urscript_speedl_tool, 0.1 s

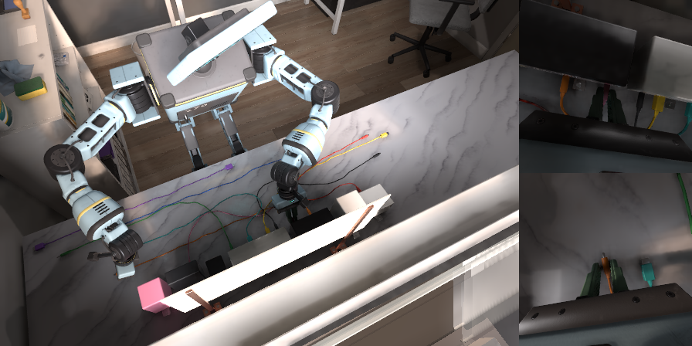R -475 1054 220, -39 90 -17, -40 0 91, 19. L 116 1027 400, 18 91 -38, -91 0 -42, 9. Base. Camera 1069, 0 87 50, 100 0 0

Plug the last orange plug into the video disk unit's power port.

speedl(in_tool([0.000, 0.000, 0.000, -0.01, -0.03, 0.03]), a=5) # right
rq_move(210) # right
speedl(in_tool([0.000, 0.000, 0.000, 0.00, -0.02, 0.01]), a=5) # left
rq_move(254) # left
set_base([0.000, 0.000, 0.00])
